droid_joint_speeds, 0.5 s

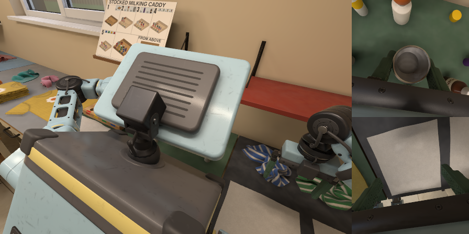R joints 159 71 -90 124 -62 109 -122, 373 -328 204, 0 0 -100, 0 -100 0, 110. L joints 143 53 -100 118 -106 76 68, 563 231 105, 51 -1 -86, -1 -100 1, 55. Torso joints 285. Base. Camera -35 -173 607, 72 39 -57, 50 -86 5

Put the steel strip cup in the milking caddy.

[0.00, 0.00, 0.00, 0.00, 0.00, 0.00, 0.00, 0.00, 0.10, 0.45, 0.13, 0.04, 0.16, 0.14, -0.36, 0.59, 0.000, 0.000, 0.000, 0.000]
